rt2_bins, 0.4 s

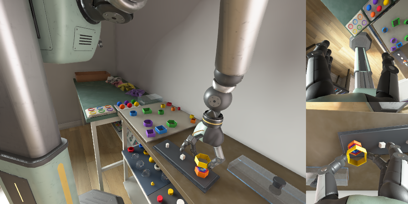R 51 -562 73, 1 0 -100, 62 79 1, 43, tips 0 -31 145, 23 78 145, 0 29 146, -23 88 141. L 394 115 441, 0 0 -100, 0 -100 0, 126, tips 0 76 145, 23 -74 147, 0 -74 147, -23 -74 147. Camera -372 -467 435, 91 21 -36, 24 -97 4

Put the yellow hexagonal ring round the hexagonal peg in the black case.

0 123 127 124 128 128 130 198 128 128 128 128 128 128 128 128 128 128 128 128 128 128 128 128 128 128 0 128 128 128 128 128 128 128 128 128 128 128 128
